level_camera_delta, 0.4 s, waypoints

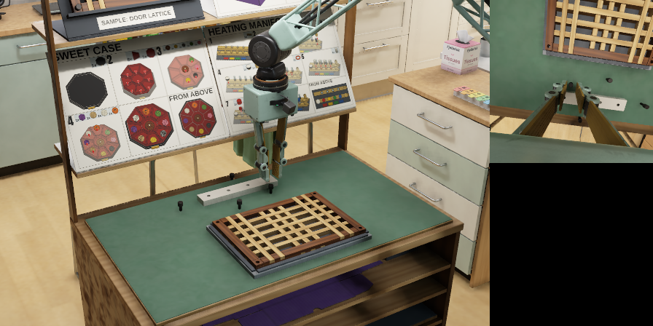R 65 866 1666, 1 100 -1, -87 1 -49, 25. Base. Camera 950, 0 45 89, 100 0 0

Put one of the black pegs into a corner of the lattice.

R500533503501500502500 B500500500
